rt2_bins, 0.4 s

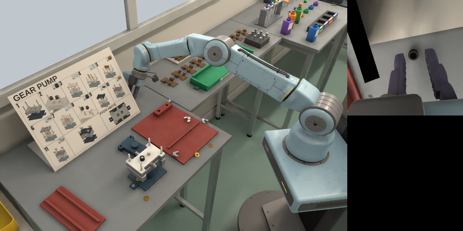R 691 -360 43, 33 29 -90, 67 -74 0, 26. Base. Camera 641 688 884, -9 -73 -68, -99 12 0

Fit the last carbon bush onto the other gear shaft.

0 128 128 114 128 128 128 165 128 128 128
